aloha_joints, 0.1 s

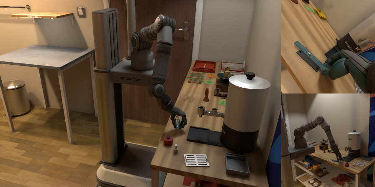R joints 42 57 -24 103 90 52 -142, 339 -311 22, 0 0 -100, 98 19 0, 9, tips 12 28 104, 20 49 106, 5 50 105. Torso joints 578. Base. Camera 485 -1323 661, -28 86 -42, 95 31 -1
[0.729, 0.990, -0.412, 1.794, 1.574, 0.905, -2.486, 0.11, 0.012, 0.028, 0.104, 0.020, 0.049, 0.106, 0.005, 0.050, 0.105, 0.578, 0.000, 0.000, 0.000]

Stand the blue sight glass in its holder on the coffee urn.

[0.695, 0.860, -0.437, 1.874, 1.548, 0.900, -2.518, 0.00, 0.015, 0.042, 0.100, 0.019, 0.042, 0.103, 0.005, 0.045, 0.103, 0.578, 0.000, 0.000, 0.000]
